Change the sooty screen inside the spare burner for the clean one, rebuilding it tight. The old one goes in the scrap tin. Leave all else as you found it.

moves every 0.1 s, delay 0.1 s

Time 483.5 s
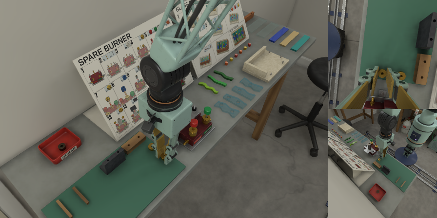C547 R501682368500600500426500567023e541496323

hold
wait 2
R501491501500495500500
R502480503500491500500
R506468509500490500500
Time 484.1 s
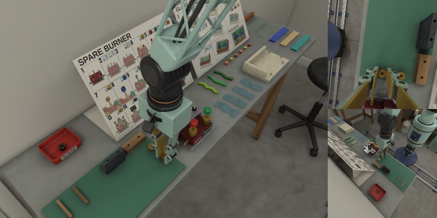C547 R501681368500600500424500565023e542495323

R509463516500490500500
R513461522499490500500
R516463526499490499500
R518467530500490499500
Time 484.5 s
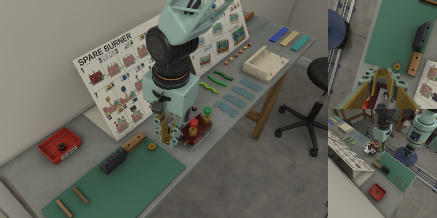C547 R505666374499600500415499552023e551487319

R520470533500490499500
R521474536500490499500
R522478537500490499500
R523484539501490499500
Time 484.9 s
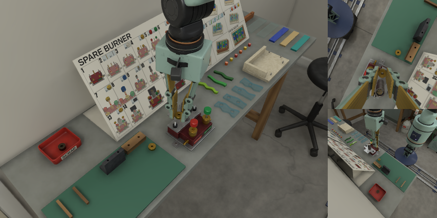C547 R513652388499600499408500539023e561483321

R525490540501490499500
R524504539501490499500
R521518535501490499500
R514530525502490500500
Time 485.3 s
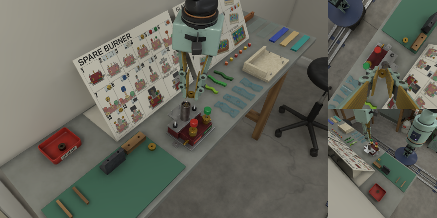C547 R523648404500600498403500524023e567486329

R508536513502490500500
R503533504503490500500
R500524501502491500500
R499512499502494500500
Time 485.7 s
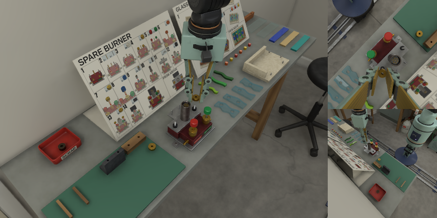C547 R527661412500600499400500509023e567494338

R499504499
hold
hold
R500503500
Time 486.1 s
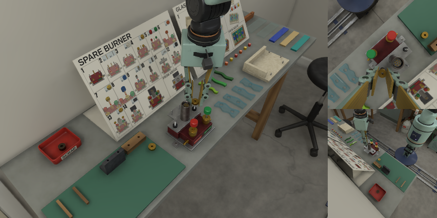C547 R527664412500600501400500503023e566495339

R500506500
R500508500
R500507500
R500505500
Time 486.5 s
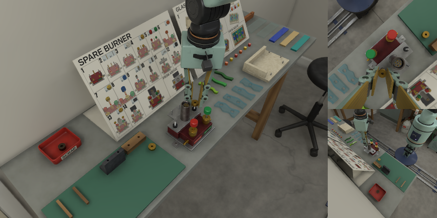C547 R527667412500600500400500503023e565496340

R500505500
R500504500
R500504500
hold
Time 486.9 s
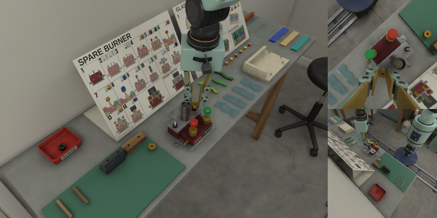C547 R527669412500600500400500503023e565497341

hold
R500502500500517500500
R500502500500534500500
R500502500500540500500
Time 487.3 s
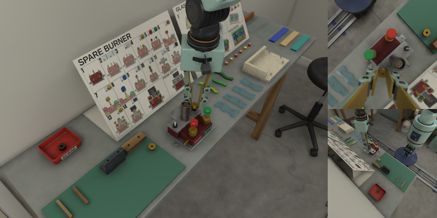C547 R527669412500600500401500513023e565497341

R500502500500540500500
R500502500500533500510
R500502500500517500506
hold
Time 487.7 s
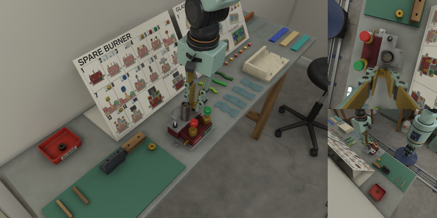C547 R527669412500600500423500564023e565497341

hold
R498500496
R492501487
R497502491
